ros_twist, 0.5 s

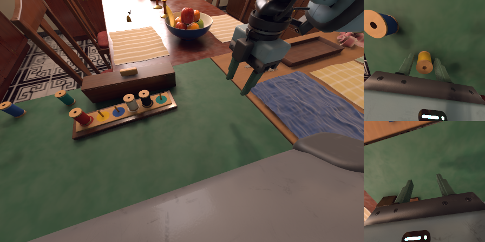R 446 -254 907, 0 1 -100, -100 -8 0, 60. L 559 512 806, 0 0 -100, -100 -9 0, 51. Base. Camera 227 -21 1138, 52 -16 -84, -30 -96 0

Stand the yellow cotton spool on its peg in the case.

right_twist: {linear: {x: 0.000, y: 0.000, z: 0.000}, angular: {x: 0.00, y: 0.00, z: 0.00}}
right_gripper: {position: 0.060}
left_twist: {linear: {x: 0.000, y: 0.000, z: 0.000}, angular: {x: 0.00, y: 0.00, z: 0.00}}
left_gripper: {position: 0.001}
cmd_vel: {linear: {x: 0.000, y: 0.000}, angular: {z: 0.000}}
